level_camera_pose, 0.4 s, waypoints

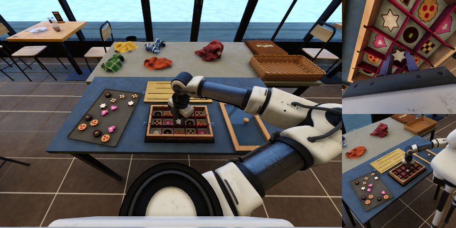R 40 494 350, 0 100 0, 70 0 -72, 34. Base. Head 0 52. Camera 511, 0 78 62, 100 0 0
R510623338500600500570500428034 B500500500 E500500

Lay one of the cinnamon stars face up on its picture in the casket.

R510624338500600500570500428033
